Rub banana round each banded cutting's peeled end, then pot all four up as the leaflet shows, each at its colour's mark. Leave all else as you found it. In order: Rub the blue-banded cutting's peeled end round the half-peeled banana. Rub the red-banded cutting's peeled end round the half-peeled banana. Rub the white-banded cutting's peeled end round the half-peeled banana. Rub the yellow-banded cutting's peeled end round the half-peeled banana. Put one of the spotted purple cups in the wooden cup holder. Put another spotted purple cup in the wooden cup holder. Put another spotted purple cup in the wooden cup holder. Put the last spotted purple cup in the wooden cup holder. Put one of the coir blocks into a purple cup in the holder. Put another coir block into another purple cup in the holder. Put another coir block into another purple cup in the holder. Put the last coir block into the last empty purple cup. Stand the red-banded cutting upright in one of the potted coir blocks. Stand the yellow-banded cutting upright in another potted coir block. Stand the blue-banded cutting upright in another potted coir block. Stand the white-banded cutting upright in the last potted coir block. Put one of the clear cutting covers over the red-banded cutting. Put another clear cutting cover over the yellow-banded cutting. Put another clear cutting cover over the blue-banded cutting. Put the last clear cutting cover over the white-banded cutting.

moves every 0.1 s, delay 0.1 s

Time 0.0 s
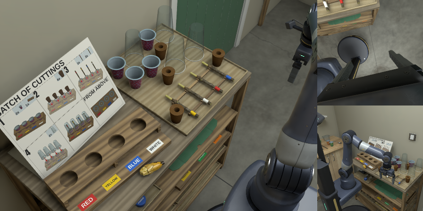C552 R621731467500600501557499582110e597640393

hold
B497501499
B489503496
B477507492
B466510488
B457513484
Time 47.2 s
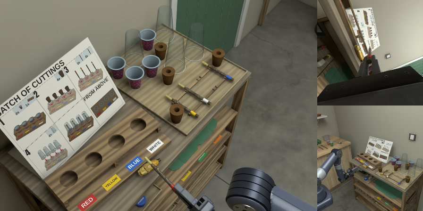C552 R510774376429477567521403489012e550704337

R500516498
hold
hold
hold
hold
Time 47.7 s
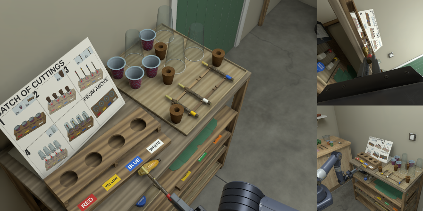C552 R509780375429477567522403490012e549709337

hold
R501499501
hold
R501499501
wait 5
R501500500514504487500
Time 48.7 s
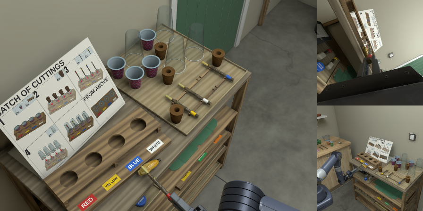C552 R509780375429477567522403490012e549709337

R500501500528509474500
R500502501533511469500
R500502501533511469500
R501502501533510469500
R500502500534510468500
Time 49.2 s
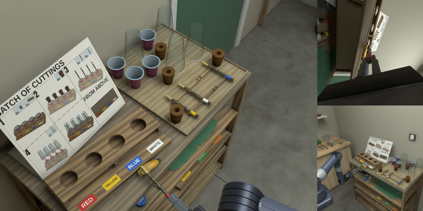C552 R509781376429477567466428440012e549710337

R500502501533510469500
R500501501531510471500
R501500501519506482500
R501500500506502494500
hold
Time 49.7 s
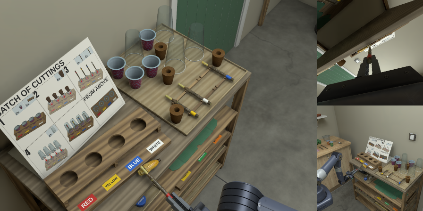C552 R509782376429478567437477426012e548711338

hold
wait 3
R500501500
R500503500
R500504501
hold
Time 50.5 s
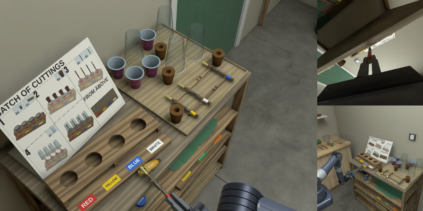C552 R508783376429478567437477426012e548712338

hold
hold
R501500500485495514500
R501499500469490529500
R501499500464489534500
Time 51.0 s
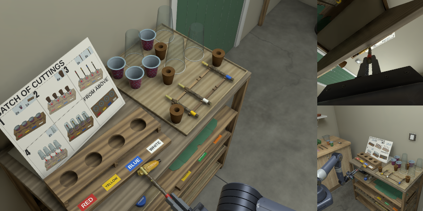C552 R508784376429477567446457428012e548713338

R501499500463489534500
R501499500463489534500
R502499501463488535500
R502500501463488535500
R501500501465489533500
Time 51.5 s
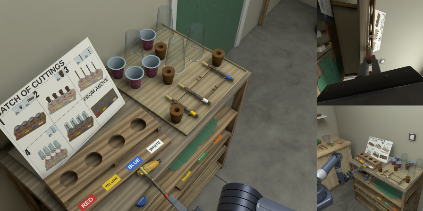C552 R508783376429477567506404474012e548713338

R501499500478493520500
R501499500492498507500
R501499500498500501500
hold
hold
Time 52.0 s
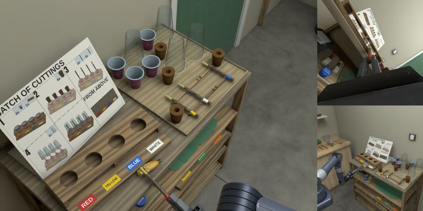C552 R508783376429477567531405501012e548712338

R501500501
hold
hold
R501500500484495514500
R501500501469491529500
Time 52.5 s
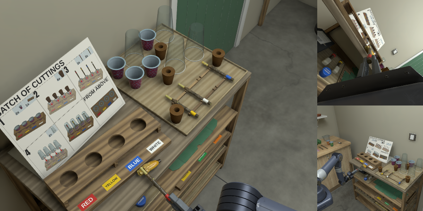C552 R508783376429477567534406504012e548713338

R501500501463489534500
R501500501463489534500
R501499500462489534500
R501500500463489534500
R501500500463488535500
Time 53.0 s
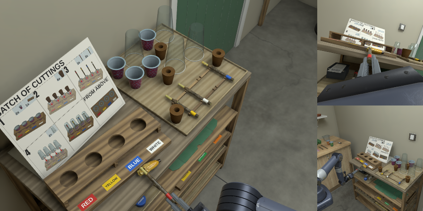C552 R508783376429477567570467563012e548713338

R501500500463488535500
R501500501463489534500
R500500500465489531500
R500499500478493520500
R501499501492498507500
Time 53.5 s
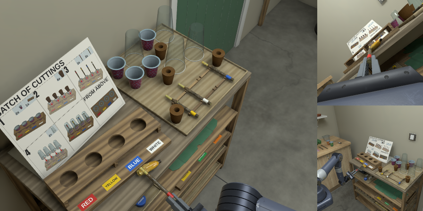C552 R508784376429477567549552570012e548713338

hold
hold
hold
R501500500
hold
hold
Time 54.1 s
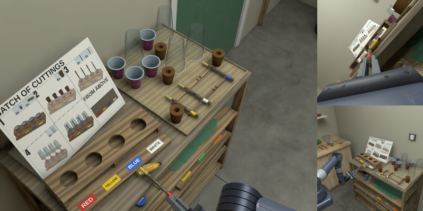C552 R508784376429477567547556569012e548713338

hold
R500499500484495514500
R500499500469490529500
R500500500463489534500
R501500500463489534500
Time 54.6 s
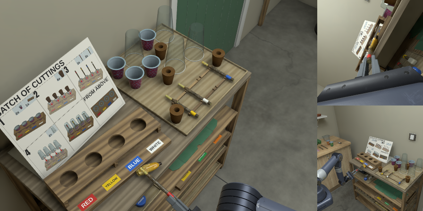C552 R508784376429477567521583551012e548713338

R501499500463489534500
R500499500463488535500
R500499500463488535500
R501499501463489534500
R501499501462489535500
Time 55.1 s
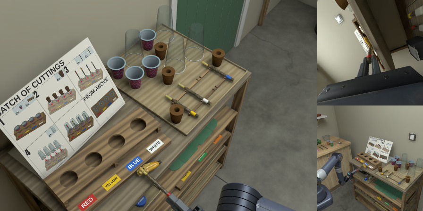C552 R508784376429477566457589484012e548713338

R501499500463489535500
R501499500463489534500
R501499500465490532500
R501499501478494520500
hold
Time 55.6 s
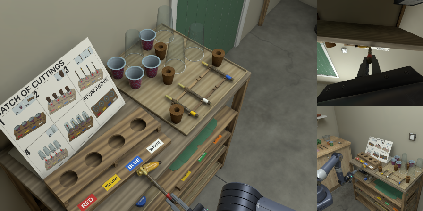C552 R508783376429477567430522432012e548712338

hold
R501500500
hold
R501499500499500500500
R501498500502501497500
R501497501516505484500
R501496501531510471500
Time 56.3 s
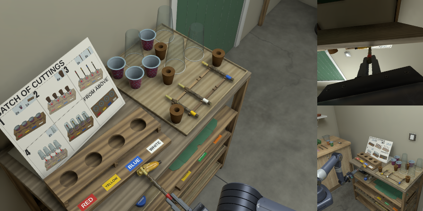C552 R508783376429478567430524433012e548712338

R501496500538512464500
R501496500539512463500
R501497500540512463500
R501498501540512463500
R500499501540512463500
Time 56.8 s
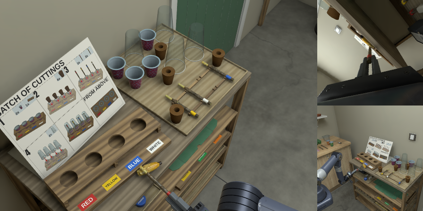C552 R508782376429477567463593493012e548711338

R500499501539512464500
R501499501539512463500
R501499501539512463500
R501499501539512463500
R501499500539513463500
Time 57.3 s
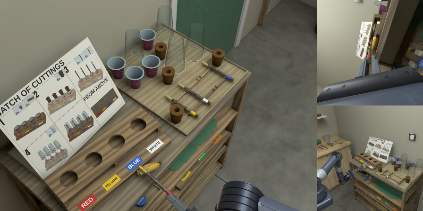C552 R508782377429477567533573560012e549711338

R501498500539513463500
R500498501539512463500
R500499501540512462500
R501499501540512463500
R501499500540512463500
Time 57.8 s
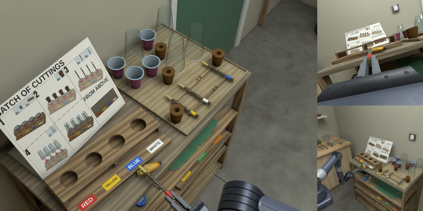C552 R507781377429478567570481568012e549710338

R501498500540513462500
R500498500540513463500
R500499500540512463500
R500499501539512463500
R501498501540513463500
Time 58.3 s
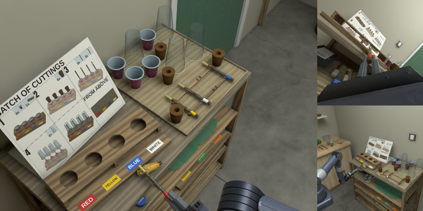C552 R507781377429477567537407508012e549710338

R501498500539512464500
R501499499539512463500
R501499499539513463500
R500500500540513463500
R500502500540512463500
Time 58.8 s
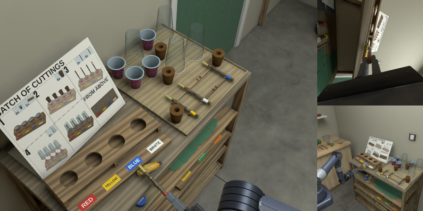C552 R507781377429477567467427440012e549710338

R500503501537511465500
R500503501524507478500
R501503501
R501502500501500499500
R501500500
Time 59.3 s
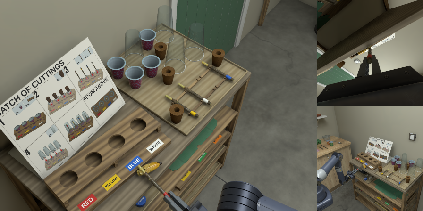C552 R506783377429477566438477425012e548712338

hold
hold
R501499500484496514500
R501499500469491529500
R501499501463489535500
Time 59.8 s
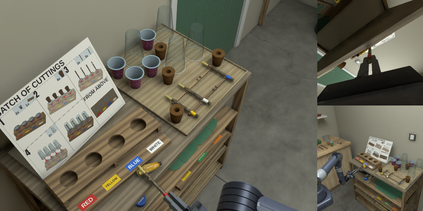C552 R506783377429477567446457428012e548712338

R501499501463489535500
R502499501463489534500
R501499501463488534500
R501499501463488535500
R501500500465489533500
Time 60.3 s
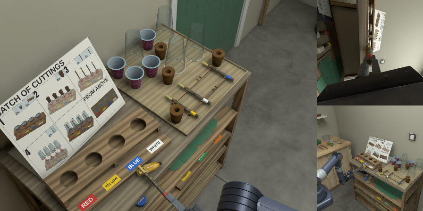C552 R507783378429477567507404474012e549712339

R501500500478493520500
R501499500492498507500
hold
hold
R501500500485495514500
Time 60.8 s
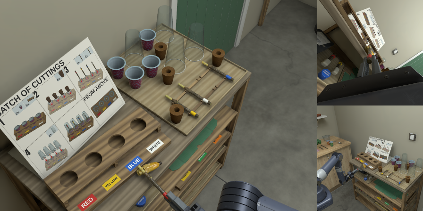C552 R507783377429477567532405502012e549712338

R501500501469491529500
R501499501464489534500
R501499500463488534500
R502500500462488535500
R501500500463489535500
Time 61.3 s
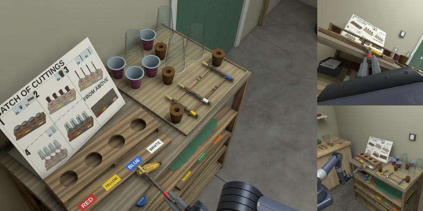C552 R507783378429477567567450555012e549712339

R501500500463489535500
R501500500463488534500
R501500500463488534500
R501499501465489532500
R501499500478493521500
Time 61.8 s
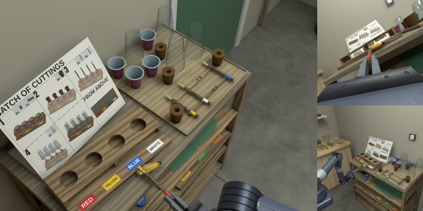C552 R507783378429477567555541573012e549712339

R501500500492498507500
hold
hold
hold
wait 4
R500500500484495514500
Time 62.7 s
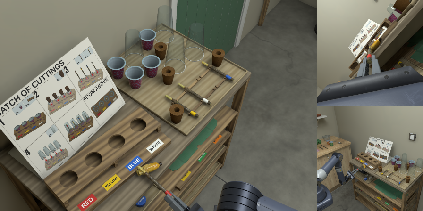C552 R507783378429477567546556568012e549712339

R500500500469491529500
R501500500463489535500
R501499500463488535500
R501499501463488534500
R500499500463489534500
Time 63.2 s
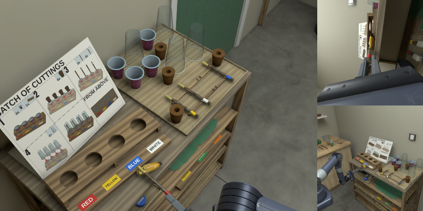C552 R507783377429477567494596526012e549712339

R500499500462489535500
R501499500462489535500
R501499500463489535500
R501499500463489534500
R501499500463489535500
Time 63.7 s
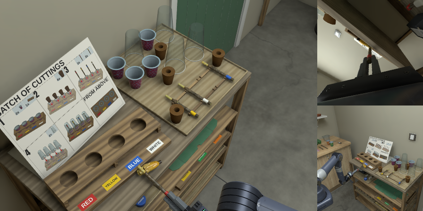C552 R506783377429477567438565457012e548712338

R501499501466490532500
R501500500478493520500
R501499500492497507500
R501499500498500501500
hold
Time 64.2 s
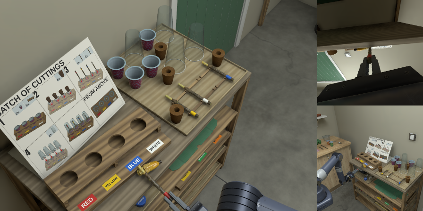C552 R506783377429477567430517431012e548712338

hold
hold
R501498500
R501497500
R502496500
R502494499
